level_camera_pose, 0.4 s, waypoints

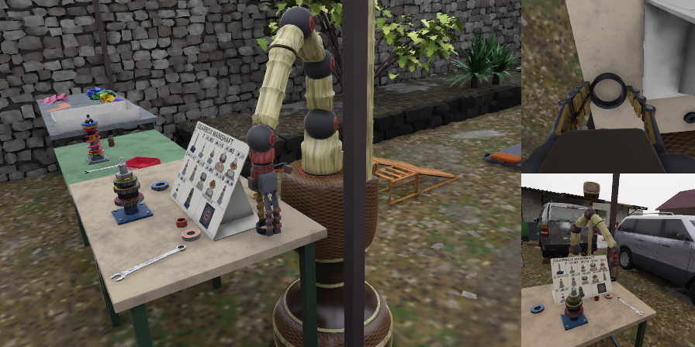R -24 618 1208, 1 100 1, -41 0 91, 73. Base. Camera 670, -3 35 94, 100 7 0
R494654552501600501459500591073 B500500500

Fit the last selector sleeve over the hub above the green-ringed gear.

R486632547501600501459499591063
